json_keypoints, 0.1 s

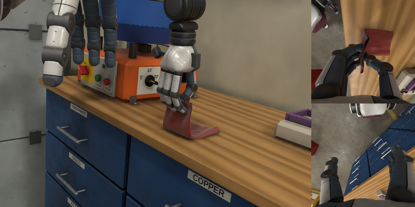R 419 -120 1120, 0 0 -100, 0 100 0, 126, tips 0 -75 145, 23 74 147, 0 74 147, -23 74 147. L 551 269 980, 6 6 -100, 71 70 9, 0, tips 0 5 142, 23 -7 145, 0 -12 147, -23 -6 146. Camera 539 -496 1178, -6 97 -26, 99 9 10
{"right": {"points": [419.1, -120.0, 1239.9, 419.3, -192.9, 1119.9, 419.3, -46.8, 1119.9], "thumb": [0.0, -75.3, 145.1], "index": [23.0, 73.6, 146.7], "middle": [0.0, 73.6, 146.7], "ring": [-23.0, 73.6, 146.7]}, "left": {"points": [543.0, 261.8, 1099.7, 557.8, 276.0, 981.1, 543.6, 262.0, 979.3], "thumb": [0.0, 4.6, 141.6], "index": [23.0, -6.5, 145.4], "middle": [0.0, -11.9, 147.4], "ring": [-23.0, -6.2, 145.8]}}

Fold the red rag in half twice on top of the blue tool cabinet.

{"right": {"points": [419.2, -119.8, 1239.8, 419.2, -192.8, 1119.8, 419.3, -46.7, 1119.8]}, "left": {"points": [544.1, 263.5, 1099.7, 559.1, 277.8, 981.1, 544.9, 263.9, 979.3], "thumb": [0.0, 0.1, 139.7], "index": [23.0, -6.2, 145.3], "middle": [0.0, -5.8, 145.3], "ring": [-23.0, -5.9, 145.6]}}
